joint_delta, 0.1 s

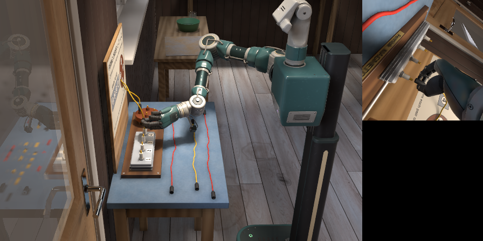R joints 92 40 -122 116 -23 -57 35, 618 -53 117, 95 -26 -16, 26 96 0, 9, tips 15 34 125, 23 57 125, 6 58 125, -10 43 56, -22 42 51. Torso joints 640. Base. Camera 488 1500 1001, -1 -87 -49, -100 1 0

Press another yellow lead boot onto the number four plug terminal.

R493505499495489505505491t500516495i499492497m500493497r500500500l501499501 B500500500
